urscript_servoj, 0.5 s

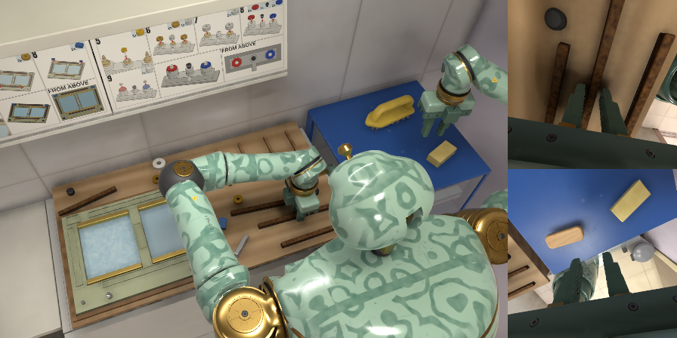R joints 132 76 -100 118 -121 131 11, 399 -367 1060, 0 0 -100, -25 -97 0, 28. L joints 103 10 -103 107 -119 93 -22, 393 -17 878, 0 0 -100, -100 4 0, 21. Torso joints 264. Base. Camera -158 325 1938, 55 -21 -81, -35 -94 1
servoj([2.3018, 1.3264, -1.7525, 2.0653, -2.1174, 2.2783, 0.1869]) # right
rq_move(189) # right
servoj([1.8018, 0.1670, -1.7927, 1.8688, -2.0786, 1.6187, -0.3923]) # left
rq_move(207) # left
set_torso([0.264])
set_base([0.000, 0.000, 0.0000])

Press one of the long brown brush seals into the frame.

servoj([1.8092, 0.1680, -1.7893, 1.8703, -2.0711, 1.6223, -0.4035]) # left
rq_move(255) # left
set_base([0.000, 0.000, 0.0002])
